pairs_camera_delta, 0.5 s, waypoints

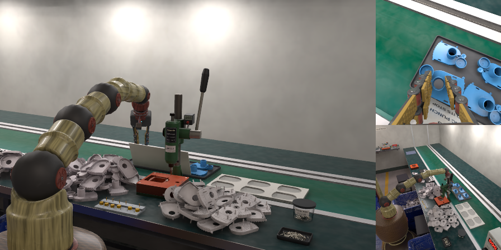R -218 86 2026, -4 78 62, 100 3 4, 27. Base. Camera 596, 3 -98 -20

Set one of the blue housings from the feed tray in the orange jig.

position x=+13 y=-85 z=-93 rotation rx=-0.3 ry=+0.0 rz=+0.0 grip=-11 | base forward=+0 left=+0 turn_left=+0.0
